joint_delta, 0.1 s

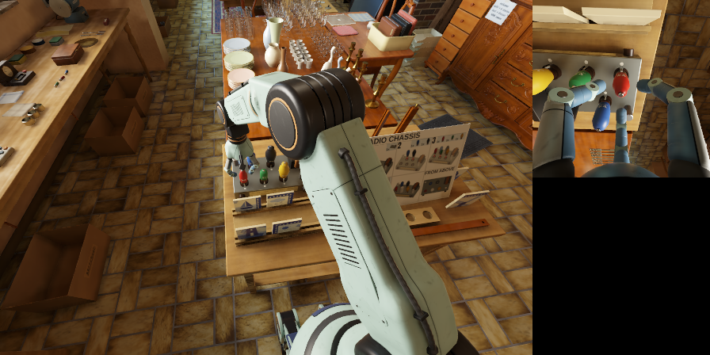R joints -21 44 78 -3 53 -40, 542 219 149, -2 0 -100, 45 89 -1, 52, tips 0 -34 147, 29 17 146, -29 17 146. Torso joints 288. Base. Camera 44 200 769, 58 -8 -81, -14 -99 0

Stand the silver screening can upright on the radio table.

R504435567519442499501t500500500i500500500m500500500 B500500500
